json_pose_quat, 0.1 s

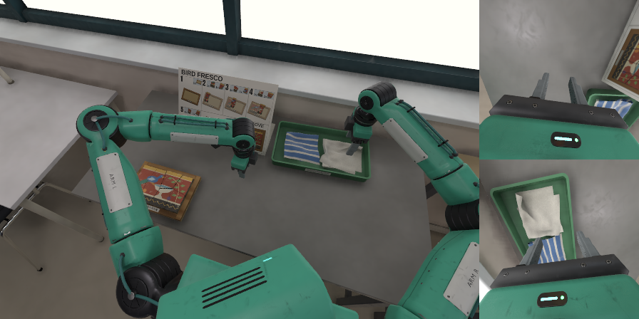R 675 -170 176, 0 0 -100, -100 -7 0, 70. L 501 166 112, 1 0 -100, 100 -5 1, 40. Base. Camera 95 17 838, 51 21 -84, 31 -95 -4
{"right": {"position": [0.675, -0.170, 0.176], "rotation": [0.002, 0.730, -0.683, 0.000], "gripper": 0.070}, "left": {"position": [0.501, 0.166, 0.112], "rotation": [0.003, 0.726, 0.688, 0.004], "gripper": 0.040}, "base": [0.000, 0.000, 0.000]}

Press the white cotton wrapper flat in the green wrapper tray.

{"done": true}
